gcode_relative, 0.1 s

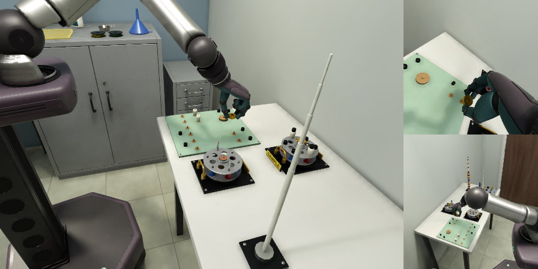R 580 -221 97, 0 0 -100, 97 -24 0, 19, tips 15 28 124, 24 63 126, 6 63 125, -10 42 57, -22 41 52. Base. Camera 151 -760 486, 42 71 -57, 87 -48 4

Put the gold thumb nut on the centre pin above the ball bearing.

G91 G1 X-15.8 Y-18.0 Z0.2 A-0.2 B0.1 C1.3 S5.1
